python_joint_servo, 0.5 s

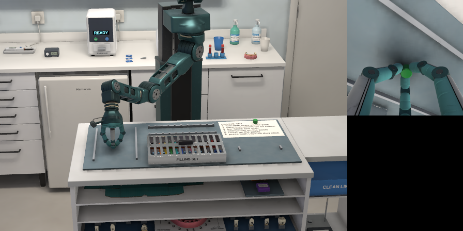R joints 55 63 56 27 -88 142, 472 -477 29, 0 0 -100, -98 18 0, 15, tips 0 -14 152, 15 9 152, -14 8 151. Torso joints 521. Base. Camera 2624 -856 1139, -87 26 -41, 29 96 0
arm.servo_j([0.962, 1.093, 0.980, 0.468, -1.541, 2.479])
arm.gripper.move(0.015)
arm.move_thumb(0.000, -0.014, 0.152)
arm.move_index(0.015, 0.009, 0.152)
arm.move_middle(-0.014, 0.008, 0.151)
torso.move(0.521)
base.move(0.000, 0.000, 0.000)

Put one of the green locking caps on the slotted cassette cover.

arm.servo_j([0.958, 1.138, 1.005, 0.466, -1.601, 2.513])
arm.gripper.move(0.000)
arm.move_thumb(0.000, 0.004, 0.142)
arm.move_index(-0.008, -0.005, 0.136)
arm.move_middle(0.008, -0.005, 0.137)
